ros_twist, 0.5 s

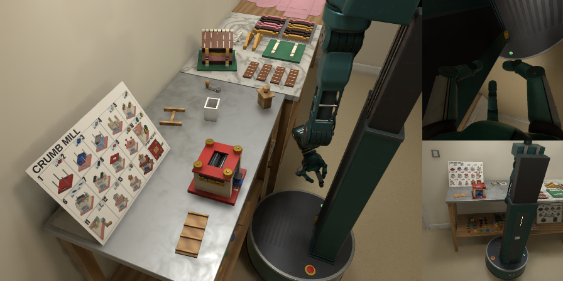R -4 -75 566, -42 0 -91, 46 -86 -21, 44, tips 0 -30 153, 26 15 152, -26 15 152. Base. Camera 89 965 1700, 28 -67 -69, -92 -39 0

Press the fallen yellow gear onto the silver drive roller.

twist: {linear: {x: 0.000, y: 0.000, z: -0.093}, angular: {x: 0.00, y: 0.00, z: 0.00}}
gripper: {position: 0.044}
thumb: {thumb_x: 0.000, thumb_y: 0.000, thumb_z: 0.000}
index: {index_x: 0.000, index_y: 0.000, index_z: 0.000}
middle: {middle_x: 0.000, middle_y: 0.000, middle_z: 0.000}
cmd_vel: {linear: {x: 0.000, y: 0.000}, angular: {z: 0.000}}
